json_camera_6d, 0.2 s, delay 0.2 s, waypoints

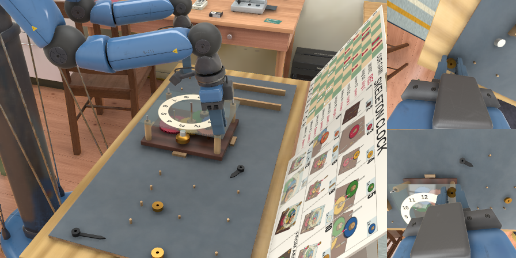R 63 -8 1043, 18 83 53, -15 55 -82, 23. L -22 -217 1501, 9 83 56, 3 56 -83, 24. Base. Camera 685, 0 -83 -56
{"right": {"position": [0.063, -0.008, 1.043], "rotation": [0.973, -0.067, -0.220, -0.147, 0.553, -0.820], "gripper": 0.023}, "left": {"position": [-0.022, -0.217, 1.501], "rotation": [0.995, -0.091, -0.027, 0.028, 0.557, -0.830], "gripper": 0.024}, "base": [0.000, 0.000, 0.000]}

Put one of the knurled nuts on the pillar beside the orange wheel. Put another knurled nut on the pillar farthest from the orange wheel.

{"right": {"position": [0.063, -0.008, 1.043], "rotation": [0.973, -0.066, -0.220, -0.147, 0.553, -0.820], "gripper": 0.028}, "left": {"position": [-0.021, -0.217, 1.501], "rotation": [0.996, -0.087, -0.026, 0.028, 0.564, -0.826], "gripper": 0.000}, "base": [0.000, 0.000, 0.001]}
